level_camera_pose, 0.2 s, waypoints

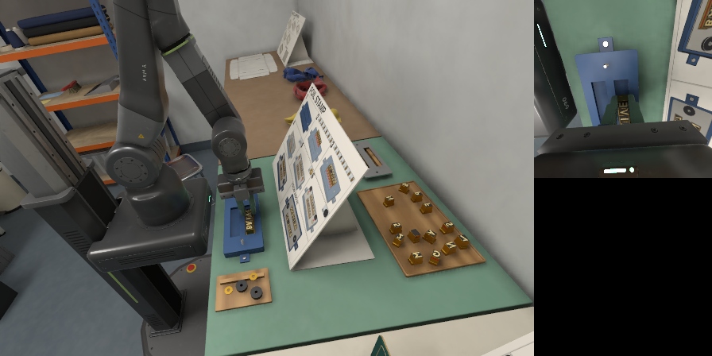R -124 505 500, 0 100 0, 99 0 11, 17. Base. Camera 541, -9 62 78, 99 14 0
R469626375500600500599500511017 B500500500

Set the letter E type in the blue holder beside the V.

R469627375500600500599500511027
